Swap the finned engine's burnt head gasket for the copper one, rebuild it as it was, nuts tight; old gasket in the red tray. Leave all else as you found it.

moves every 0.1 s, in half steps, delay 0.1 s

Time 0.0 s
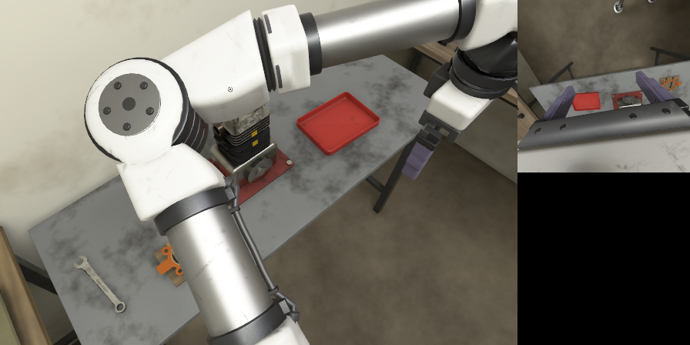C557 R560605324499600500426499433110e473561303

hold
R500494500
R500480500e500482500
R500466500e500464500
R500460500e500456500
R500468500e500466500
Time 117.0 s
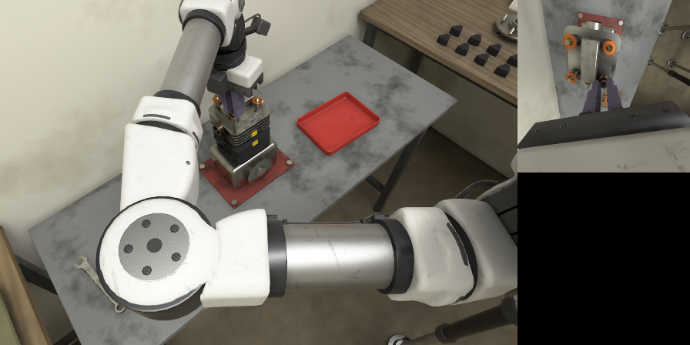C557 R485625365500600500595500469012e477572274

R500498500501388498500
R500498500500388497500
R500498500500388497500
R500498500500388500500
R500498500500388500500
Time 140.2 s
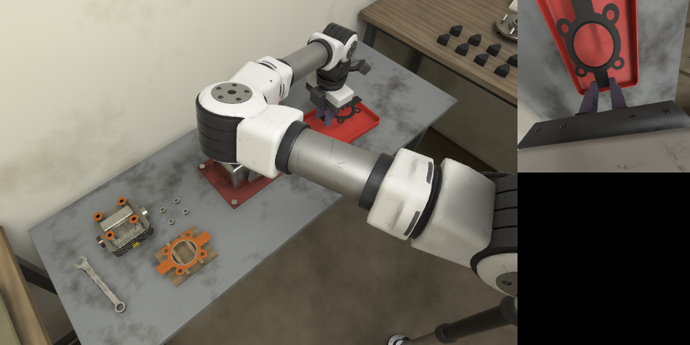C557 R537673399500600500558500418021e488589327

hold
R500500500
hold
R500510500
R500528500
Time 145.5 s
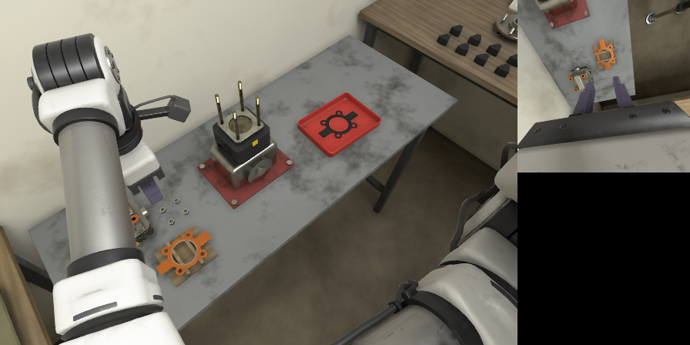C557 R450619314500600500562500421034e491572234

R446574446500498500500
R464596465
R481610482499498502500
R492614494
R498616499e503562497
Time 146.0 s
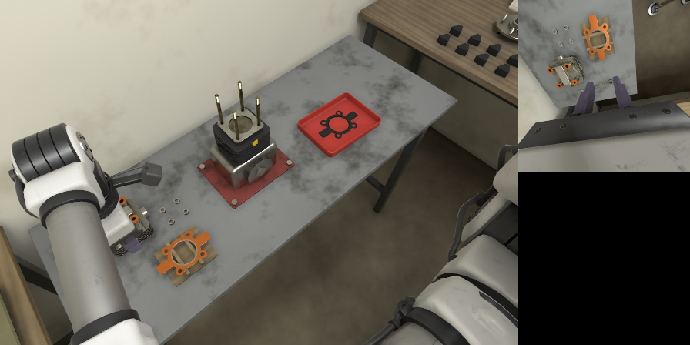C557 R442640306501600500563500422034e493582231

R500616500e503562500
R500610500500498500500e504558501
R500600500e503550505
R500576500e502542507
R500550500e502526504
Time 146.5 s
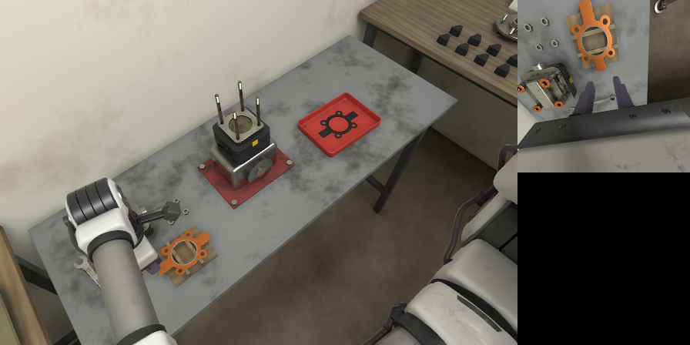C557 R442669306501600500563499423034e493598232

R500524500
R500508500
hold
hold
R501516506
R500534510
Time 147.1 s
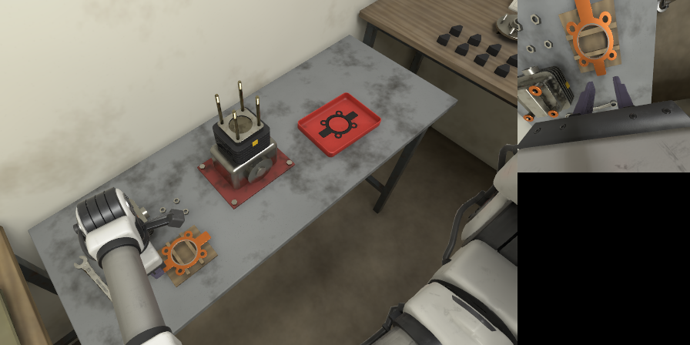C557 R442672306500600500563500423034e493600232

R500546510
R499542504
R500532500
R500524500
R500518500
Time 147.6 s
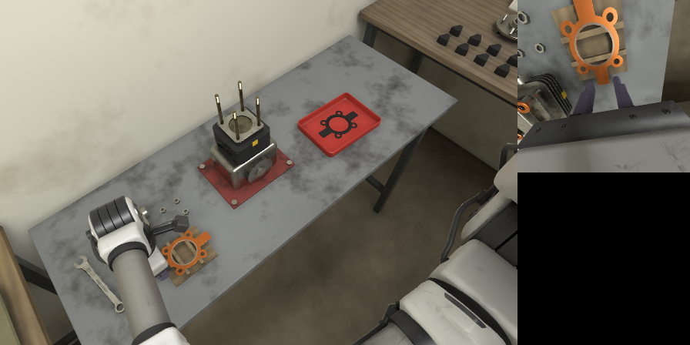C557 R442681307500600500563500423034e493604234

R500516500
hold
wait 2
R500500500500500500466
hold
hold
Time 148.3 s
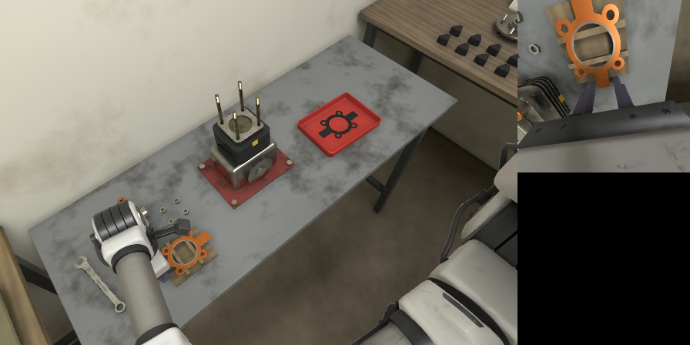C557 R442684307500600500563500423034e493605235

hold
hold
hold
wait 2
R500486500
R500468500
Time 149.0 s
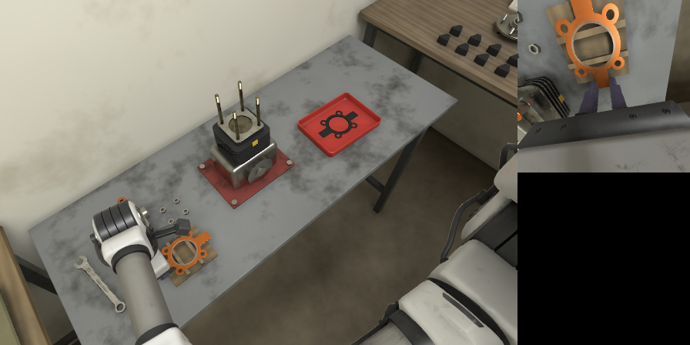C557 R442683307500600500563500423021e493605235

R500446500
R500430500
R500410500e500458487
R502394501e500452487
R502388501500500500500e498452493
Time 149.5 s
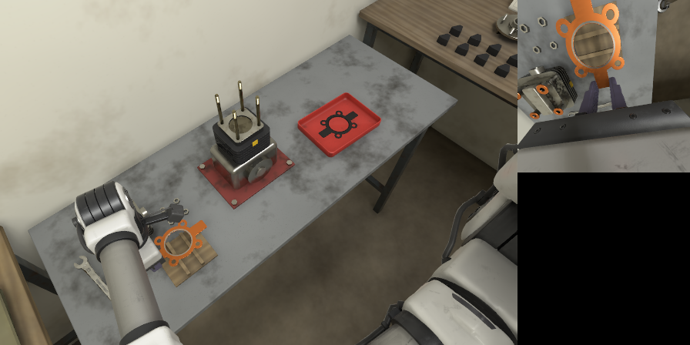C557 R442667307500600500563500423021e492598233

R502388501
R500388500
R502388501
R503388505
R507390513
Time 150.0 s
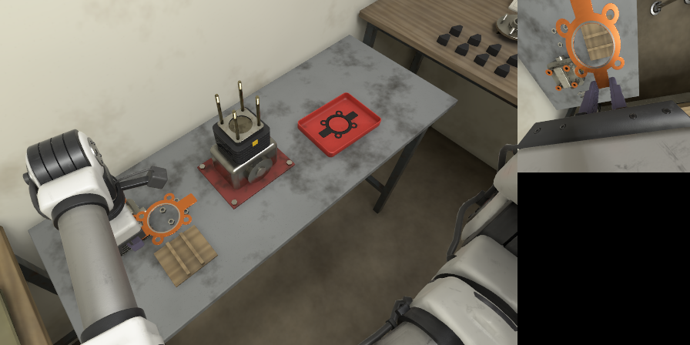C557 R442635307500600500563500423021e492581232

R519402534
R532420556
R544450579
R550474591
R555492598
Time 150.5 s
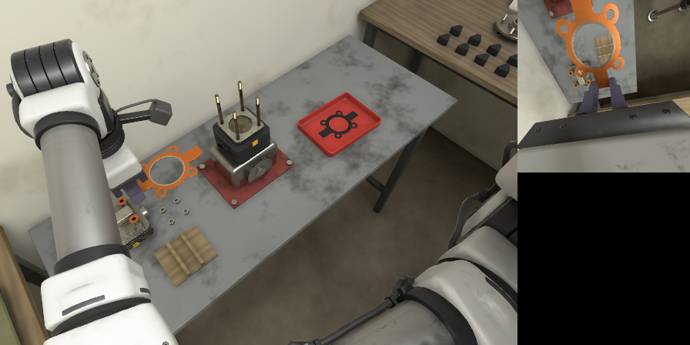C557 R450618322500600499563500423021e487571241

R555498601
R556502599
R555500598
R555500598
R553502600
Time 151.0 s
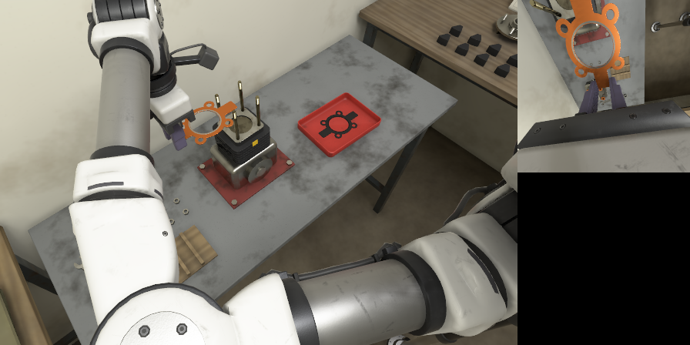C557 R464618347500600499563500423021e481569259

R551504595
R547508585
R533518558503502500500
R518528532
R506522512501500498500
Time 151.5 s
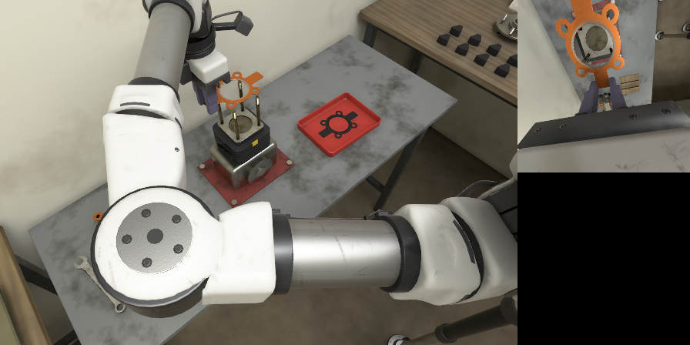C557 R474621365500600500563500422021e478570274

hold
hold
hold
R498508499
R498516499
R500518500
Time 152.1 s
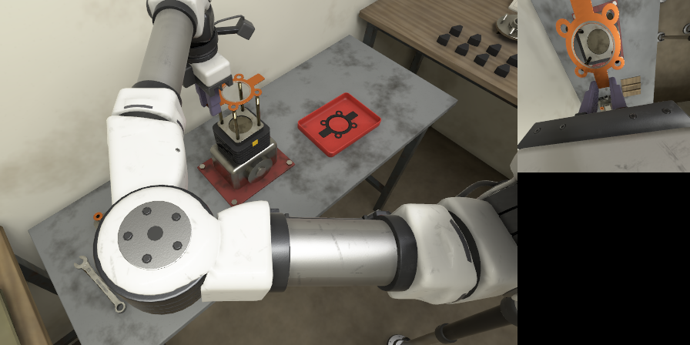C557 R474623365500600500563500422021e478570275

R500516500
R500516500
R500518500e498516496
hold
R500504500
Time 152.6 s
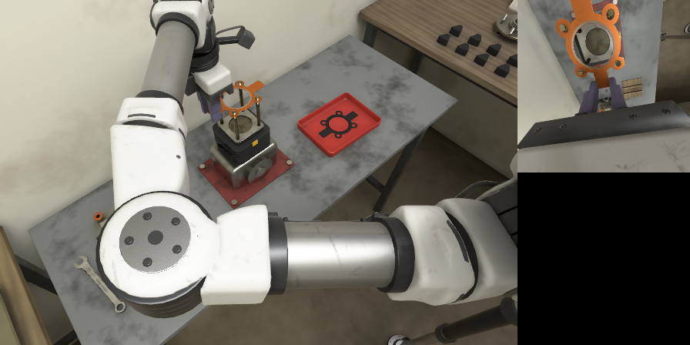C557 R474628365500600500563500422021e477574275

hold
hold
R500518500
R500536500
R500550500
R500552500
